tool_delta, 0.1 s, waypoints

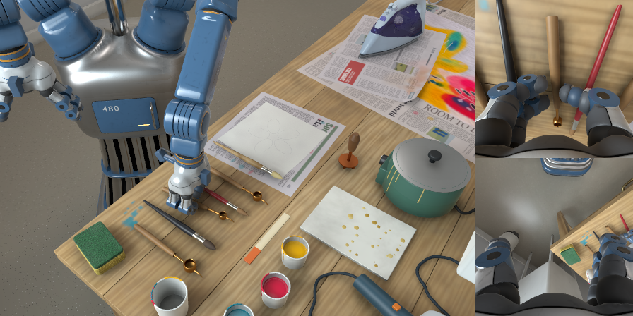R -392 518 632, 0 100 0, 99 0 12, 115, tips 0 -72 116, 15 70 117, -15 70 117. L -101 725 576, -4 100 -7, 49 8 87, 13, tips 0 18 108, 15 -17 109, -15 -17 109. Camera 747, 0 72 70, 100 0 0

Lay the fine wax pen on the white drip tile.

R499500500 L500501513501500499501t500500500i500499500m500499500
